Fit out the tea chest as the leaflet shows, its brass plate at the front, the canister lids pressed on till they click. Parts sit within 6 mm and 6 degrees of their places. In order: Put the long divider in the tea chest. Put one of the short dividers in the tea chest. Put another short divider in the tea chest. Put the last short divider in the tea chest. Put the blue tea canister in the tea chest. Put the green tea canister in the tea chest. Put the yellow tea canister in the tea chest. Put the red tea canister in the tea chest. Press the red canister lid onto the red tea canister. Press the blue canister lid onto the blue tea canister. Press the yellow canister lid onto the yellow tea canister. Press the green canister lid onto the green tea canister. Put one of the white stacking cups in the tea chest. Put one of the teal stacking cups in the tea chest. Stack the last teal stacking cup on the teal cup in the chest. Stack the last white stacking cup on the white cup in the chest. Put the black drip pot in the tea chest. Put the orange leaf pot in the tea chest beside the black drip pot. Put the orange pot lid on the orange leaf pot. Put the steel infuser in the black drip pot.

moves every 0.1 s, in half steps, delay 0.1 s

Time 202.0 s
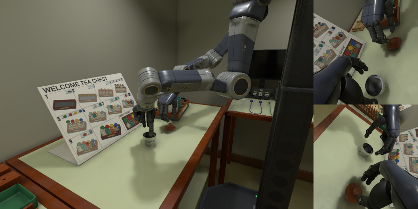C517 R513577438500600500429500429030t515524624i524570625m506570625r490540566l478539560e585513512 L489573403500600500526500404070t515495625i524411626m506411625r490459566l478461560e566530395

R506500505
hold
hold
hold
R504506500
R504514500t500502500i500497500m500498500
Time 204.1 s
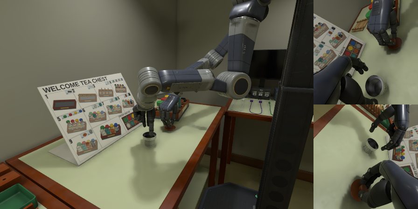C517 R514584438500600500429500429009t515534624i524559625m506558625r490540564l479539558e586514510 L489573403500600500526500404070t515495625i524411626m506411625r490459566l478461560e566530395

R504492500r500500497
R504480500i499494498r500500497l501501498
R502460500r500500497l500500498
R502438502
R503416506r500501497l500500498
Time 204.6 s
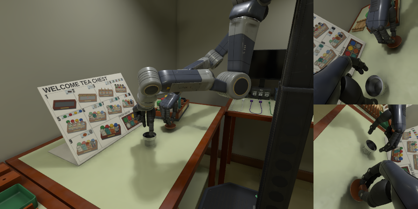C517 R514576438500600500429500429009t516534624i524558625m507558626r490540559l479539554e586513513 L489573403500600500526500404070t515495625i524411626m506411625r490459566l478461560e566530395

R506404515t501512496m499493497l500501498e493484531
R512406536500504500500t501514495i498494498m499492496e502486540
R520418557500508498500t501515495i498493498r499501499l500501499e519494546
R526440577500514498500t501516494m500491496l500501499e539504549
R530464592500518500500i499492497r499501499e557514549
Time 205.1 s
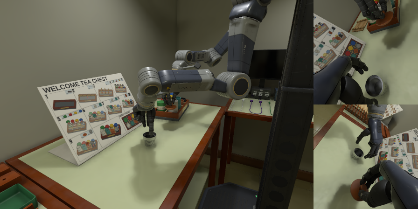C517 R517555448500600500426500433008t516534624i523559625m506558625r490541557l479541552e590512524 L489573403500600500526500404070t515495625i524411626m506411625r490459566l478461560e566530395

R533482600500518500500r500501499l500501499
R533494602500518498500
R531500602502518498500
R531502602502516498500
R533500602500516498500e574510520
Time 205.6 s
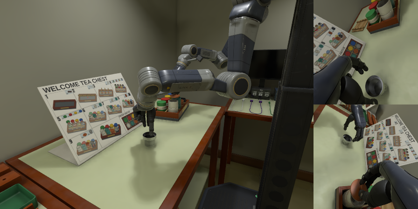C517 R525552475499600500416500446008t516534624i524558625m506558625r490542556l478542551e611517532 L489573403500600500526500404070t515495625i524411626m506411625r490459566l478461560e566530395

R533502602500518498500e573506516
R531504602500518500500e567506509
R530510594500516500500e562506503
R525526569500512498500
R515542542502506498500t500513496i498494498m499493497r500501500
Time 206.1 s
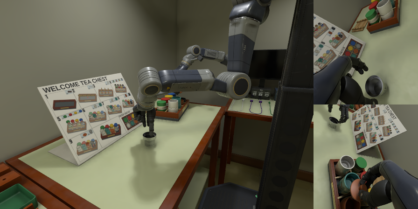C517 R532553501499600500408499460008t516534624i524558625m506558625r490542556l478542551e630520534 L490573403500600500526500404070t515495625i524411626m506411625r490459566l478461560e566530395

R506536519t500511496i499495498
R503522506t500510497m500494497
R502508500500500500500
R502502498
hold
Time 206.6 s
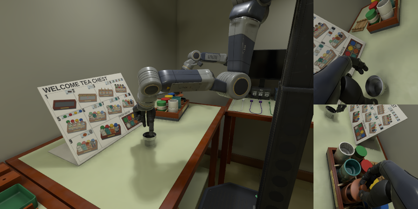C517 R534560505500600500408500462009t515534624i524558625m507558625r490543556l478542551e632521532 L489573403500600500526500404070t515495625i524411626m506411625r490459566l478461560e566530395

hold
hold
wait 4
R502510500t501514495m499492496 L504506500500502500500
R502520502t501515495i498494498 L504514500t500497500i500503500m500503500
R502520502 L504524500t500495500i500502500r500500499
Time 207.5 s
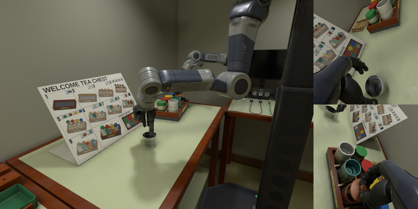C517 R534562505500600500408500462008t515534624i524558625m506558625r490543556l478542551e632521531 L490574403500600500526500403069t515495625i524411626m506411625r490459566l478461560e566530395

R502518502 L502528500t500498500i500502500m500503500r500501500
R504518500 L502524500t500496500i500504500m500505500
R504516500 L502516500t500496500m500505500
R502516500 Li500504500m500505500
R502514498 L502502500t500496500i500504500m500505500
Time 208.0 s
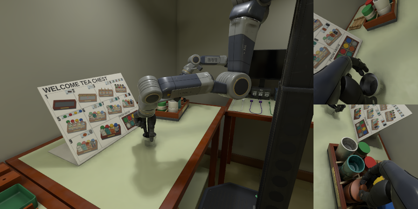C517 R534568506500600500408500462008t515534624i524558625m506558625r490543556l478542551e633522529 L490580404500600500525500403056t515489625i524417626m506419626r490460566l478461560e566530395

R502508498 L502500500t500496500i500505500m500505500
Lt500496500i500505500m500505500
Lt500501500i500505500m500500499
Rt501516495i499493498 Lt500496499i500502499m500503499
Lt501486498i499505499m500506498r500499498l501499498
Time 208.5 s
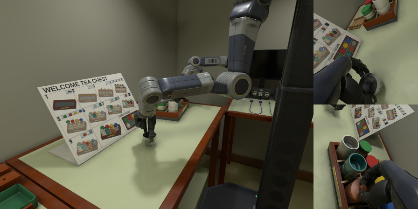C517 R534569505500600500408500462008t515534624i524558625m506557625r490543556l478542551e633522529 L490580404500600500525500403052t515489624i524422626m506422625r490460566l478461560e566530395

Rt501517494i499492497m500492496 Lt502476497i499508499m500510498r500500497
Rt501519493i498491497m500490496 Lt502476496i499511499m500511497r500500497l501500497
Rt501521492i498490496m500489495 Lt501476496i499513498m500513497r500500497l501500498
Lr500500497l500500498
Lr500500497l500500498
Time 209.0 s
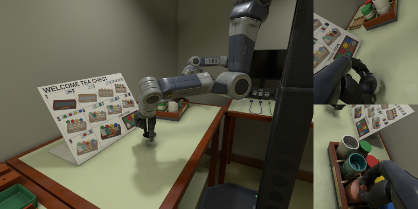C517 R534569505500600500408500462008t515534624i524558625m507557625r490543556l478542551e633522529 L490580404500600500525500403049t515486624i524422625m506423625r490460562l479460556e566530395

Lr500500497l500500498
hold
Lr500499497l500499498
hold
hold
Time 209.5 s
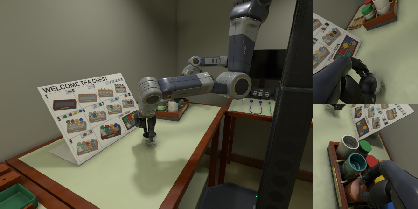C517 R534569505500600500408500462008t515534624i524558625m507557625r490543556l478542551e633522529 L490580404500600500525500403049t515486624i524422625m506423625r490459558l478460553e566530395

Rt501511497i499495499m499495498 L502492498r500499499l500499498
R502498500t500501500i500499500m500499500 L502480498
Rt500499500i500501500m500501500 L500458500
Rt500498500i500503500m501503500 L502438502r499499499
Rt500497500i500504500m500504500 L505418509
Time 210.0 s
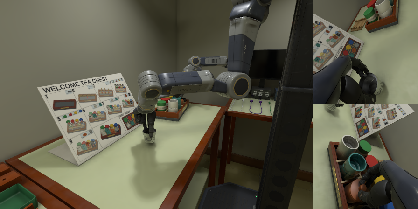C517 R534568505500600500408500462012t516532624i525560625m507559625r490543556l478542551e633522529 L490572404500600500526500403049t515486624i524422625m506423625r490458556l478459551e566530395

R502496500t500495500i500506500m500507500r500499502l500499501 L510406519
R502490500t499496500i499504500r500500504l501497503 L520410538
R504480500t499498500i499503500r500499504l500499504 L528424559
R505458507l500499503 L535448580
R508440519500502500500t500497500i500504500m499503500r500497504l501500505 L540470591
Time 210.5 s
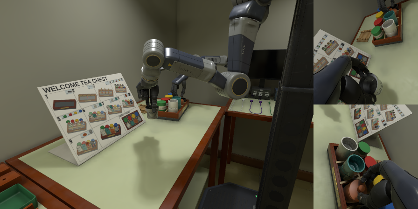C517 R534562507500600500408500462023t515527624i524566625m507566625r490542561l478540555e633521531 L496550419500600500525500403049t515486624i524422625m506423625r490458556l478459551e567530397

R514440540500512500500t500489500i500512500m499511500r500498504e510486521 L544488595
R521450563500522500500t500481500i500519500m500519500r500499505l501500504e525490513 L544496597
R529468584500530500500t500483500i500516500m500517500r500500502l500500502e536496502 L544498597500500500500
R532486596500534500500r500500502 L544498597
R533496602500534500500 L544498597
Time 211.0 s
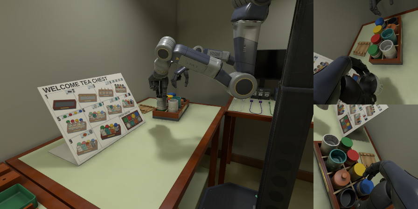C517 R540553525500600500402500482062t515508625i524586625m506586625r490540566l479539559e640520532 L507549443500600499525499403049t515486624i524422625m506423625r490458556l478459551e576531400

R533498604500534500500i500501500 L542500595
R533498602500534500500 L542500595
R533498602500534500500e522494504 L542500595
R533500602500534498500e517490510 L542498595
R531500598502532498500e511490509 L542498595
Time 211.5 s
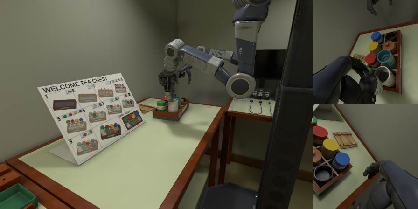C517 R548553553500600499401500515065t515507624i524586625m506587625r490540566l479539560e647519531 L518549470500600499525499403049t515486624i524422625m506423625r490458556l478459551e575531400

R527498585502528500500 L544498595e453496503
R523498567500522500500 L544498595
R516502540500514500500 L542498595
R506506519502506500500 L542498595
R502504504502502500500 L540500593
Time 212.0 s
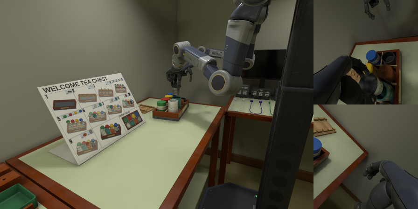C517 R553554569500600500405500532065t515507624i524586625m506587625r490540566l479539560e648518533 L530549497500600499525499403049t515486624i524422625m506423625r490458556l478459551e559529405

R502500498 L540500593
L540512591
L537526583
L524542555
L511550527
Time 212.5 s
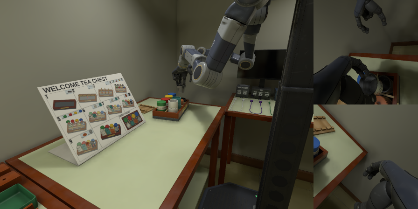C517 R554554570500600500405500532065t515507624i524586625m506587625r490540566l479539560e649518532 L540555520500600499525499403049t515486624i524422625m506423625r490458556l478459551e550524419

L503540508
L502522498
L500508496
hold
hold
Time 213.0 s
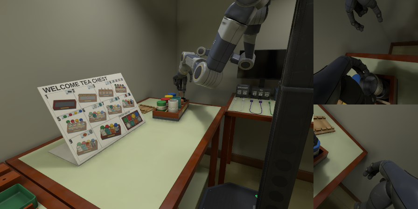C517 R554554569500600500405500532065t515507624i524586625m506587625r490540566l479539560e649518532 L540561521500600500525500403049t515486624i524422625m506423625r490458556l478459551e551524419

R500498498
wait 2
R500498496 L500500496
R501496494 L499500494
hold
R500498496
L502498498
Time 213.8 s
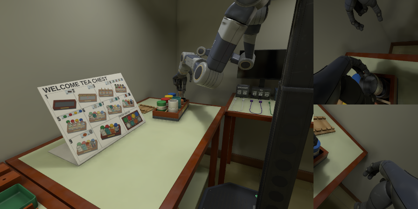C517 R553553569500600500405500532065t515507624i524586625m506587625r490540566l479539560e648518532 L540561520500600500526500403049t515486624i524422625m506423625r490458556l478459551e551524418

hold
L502502498
L502510498
L504518498
L502520498
L500524498
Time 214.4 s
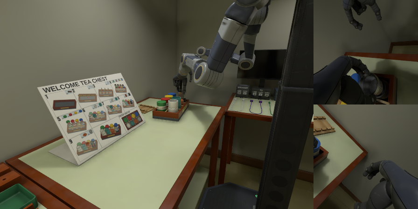C517 R553554569500600500405500532065t515507624i524586625m506587625r490540566l479539560e648518532 L540564521500600500525500403049t515486624i524422625m506423625r490458556l478459551e552525418

L500534498
L502536498
L500528496
L500516496
hold
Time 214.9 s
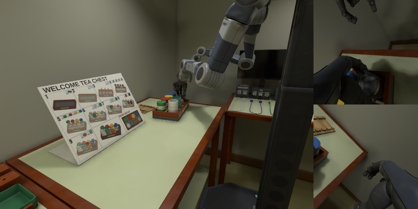C517 R553554569500600500405500532065t515507624i524586625m506587625r490540566l479539560e648518532 L540573521500600500525500403049t515486624i524422625m506423625r490458556l478459551e553525417

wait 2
Lt500488499i499506500m500507499
L500496498t501500500i500501500m500501500
Lt500501500i500499500m500499500
Lt500502500i500497500m500497500
Lt500503500i500496500m500496500
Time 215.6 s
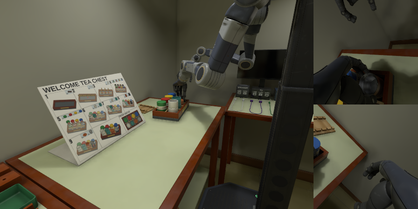C517 R553554569500600500405500532065t515507624i524586625m506587625r490540566l479539560e648518532 L540573521500600500525500403053t515489625i524420625m506421625r490458556l478459551e553525418

L502496498t500504500i500495500m500494500r500501502l500501501
L502488498t500503500r501503503l501502505
L500478496t500501500r500501506l501502505
L495458491r500500504l501502504e488496497
L488438483t500504500i500495500m500496500r500501503l500500504e485494494
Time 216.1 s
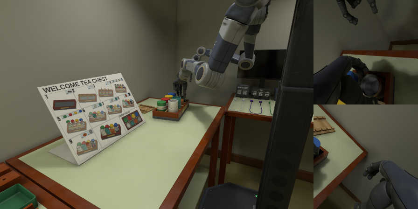C517 R553554569500600500405500532065t515507624i524586625m506587625r490540566l479539560e648518532 L540568520500600500526500403062t515492625i524416625m506415625r490460561l479461556e552525417

L474426465t500509500i500490500m500491500r500500502
L458430445r500500502l500500502
L444452427m500495500r500500502l501500501
L435476416r500500502
L431492414
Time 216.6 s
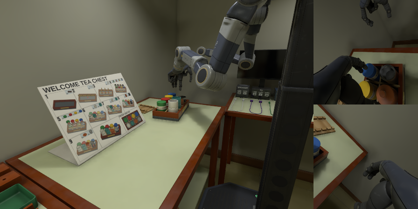C517 R553554569500600500405500532065t515507624i524586625m506587625r490540566l479539560e648518532 L527553505500600500526500403080t515501625i524406626m506406625r490460565l479461559e553527409

L431498414
L431500412r500500501
L429500412
L429500414
L431500414
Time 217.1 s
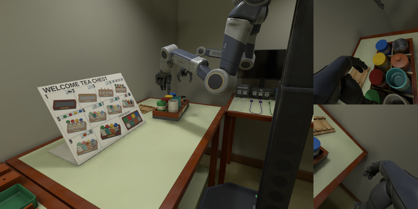C517 R553553569500600500405500532065t515507624i524586625m506587625r490540566l479539560e648518532 L508553482500600500525500403080t515501625i524406626m506406625r490460566l479461559e559529401

L431500412
L431498412
L431500414e476492479
L433500416
L442500427500498500500
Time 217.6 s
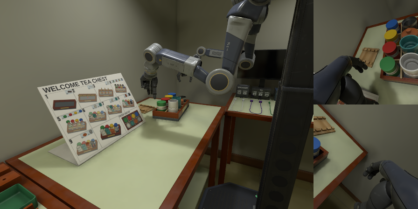C517 R553553569500600500405500532065t515507624i524586625m506587625r490540566l479539560e648518532 L489553459500600500525500403080t515501625i524406626m506406625r490460566l479461559e555527397

L454500441
L472502463
L488504483
L497504494
hold
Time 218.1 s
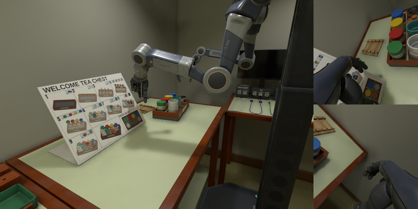C517 R553553569500600500405500532065t515507624i524586625m506587625r490540566l479539560e648518532 L481554450500600500526500403080t515501625i524406626m506406625r490460566l479461559e552526395

hold
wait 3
L504500500
hold
hold
hold
